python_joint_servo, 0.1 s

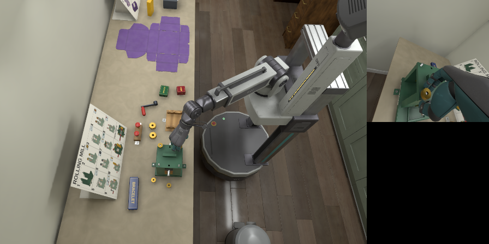R joints -32 96 56 15 -63 -26, 551 379 177, -1 -2 -100, 58 82 -2, 31, tips 15 25 121, 24 71 123, 6 70 123, -9 31 77, -18 31 68. Torso joints 704. Base. Camera 623 869 1370, -7 -47 -88, -100 3 6
arm.servo_j([-0.555, 1.675, 0.056, 0.262, -1.102, -0.452])
arm.gripper.move(0.031)
arm.move_thumb(0.015, 0.025, 0.121)
arm.move_index(0.024, 0.071, 0.123)
arm.move_middle(0.006, 0.070, 0.123)
arm.move_ring(-0.009, 0.031, 0.077)
arm.move_little(-0.018, 0.031, 0.068)
torso.move(0.704)
base.move(0.000, 0.000, 0.000)

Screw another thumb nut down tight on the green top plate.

arm.servo_j([-0.486, 1.668, 0.096, 0.533, -1.316, -1.021])
arm.gripper.move(0.025)
arm.move_thumb(0.015, 0.029, 0.121)
arm.move_index(0.024, 0.068, 0.123)
arm.move_middle(0.006, 0.066, 0.123)
arm.move_little(-0.018, 0.032, 0.071)
